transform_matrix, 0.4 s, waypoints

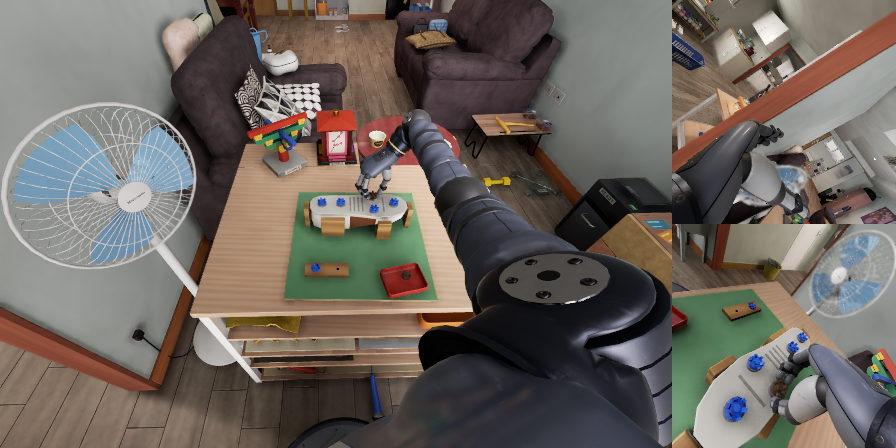R 546 -515 895, 0 0 -100, 34 94 0, 25, tips 15 26 124, 24 67 126, 6 65 125, -10 42 56, -22 42 51. L 459 419 1293, 52 -84 13, -85 -52 3, 96, tips 15 12 123, 21 -106 124, 4 -106 125, -13 -107 122, -28 -104 102. Base. Head -37 49. Camera 112 -47 1467, 53 -40 -75, -60 -80 0
right matrix: -0.939 0.344 0.000 0.546 0.344 0.939 0.001 -0.515 0.000 0.001 -1.000 0.895; gripper: 0.025; thumb: 0.015 0.026 0.124; index: 0.024 0.067 0.126; middle: 0.006 0.065 0.125; ring: -0.010 0.042 0.056; little: -0.022 0.042 0.051
left matrix: -0.045 -0.851 0.523 0.459 0.124 -0.524 -0.842 0.419 0.991 0.027 0.129 1.293; gripper: 0.096; thumb: 0.015 0.012 0.123; index: 0.021 -0.106 0.124; middle: 0.004 -0.106 0.125; ring: -0.013 -0.107 0.122; little: -0.028 -0.104 0.102
base: 0.000 0.000 0.000
head: -0.648 0.850

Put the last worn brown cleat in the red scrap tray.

right matrix: -0.847 0.531 -0.002 0.546 0.531 0.847 0.002 -0.515 0.002 0.000 -1.000 0.899; gripper: 0.028; thumb: 0.015 0.025 0.125; index: 0.024 0.069 0.126; middle: 0.006 0.067 0.125; ring: -0.010 0.040 0.062; little: -0.021 0.039 0.056
left matrix: -0.045 -0.851 0.523 0.459 0.125 -0.524 -0.842 0.419 0.991 0.027 0.129 1.292
head: -0.647 0.850
